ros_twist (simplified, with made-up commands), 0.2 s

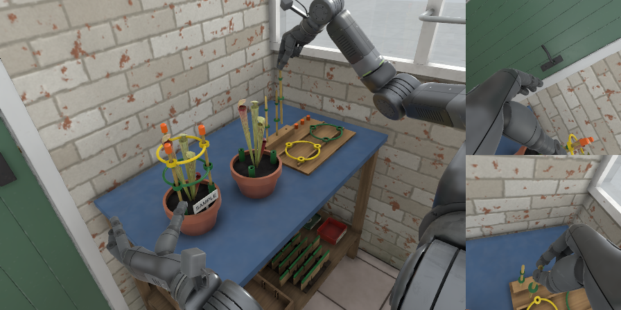R 650 -327 347, 25 33 -91, 80 -60 0, 0, tips 15 36 125, 16 54 126, 6 45 65, -10 42 58, -22 41 52. L 448 305 304, 81 -57 8, -58 -81 10, 96, tips 15 12 123, 21 -106 124, 4 -106 125, -13 -107 122, -28 -104 102. Base. Camera 53 452 679, 61 -55 -56, -71 -70 -9

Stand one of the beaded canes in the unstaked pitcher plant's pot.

right_twist: {linear: {x: 0.006, y: 0.214, z: 0.076}, angular: {x: -0.01, y: 0.00, z: 0.57}}
right_gripper: {position: 0.000}
right_thumb: {thumb_x: 0.000, thumb_y: 0.000, thumb_z: 0.000}
right_index: {index_x: 0.000, index_y: 0.000, index_z: 0.000}
right_middle: {middle_x: 0.000, middle_y: 0.000, middle_z: 0.000}
right_ring: {ring_x: 0.000, ring_y: 0.000, ring_z: 0.000}
right_little: {little_x: 0.000, little_y: 0.000, little_z: 0.000}
left_twist: {linear: {x: 0.002, y: 0.001, z: -0.001}, angular: {x: 0.00, y: 0.00, z: 0.00}}
left_gripper: {position: 0.096}
left_thumb: {thumb_x: 0.000, thumb_y: 0.000, thumb_z: 0.000}
left_index: {index_x: 0.000, index_y: 0.000, index_z: 0.000}
left_middle: {middle_x: 0.000, middle_y: 0.000, middle_z: 0.000}
left_ring: {ring_x: 0.000, ring_y: 0.000, ring_z: 0.000}
left_little: {little_x: 0.000, little_y: 0.000, little_z: 0.000}
cmd_vel: {linear: {x: 0.000, y: 0.000}, angular: {z: 0.00}}
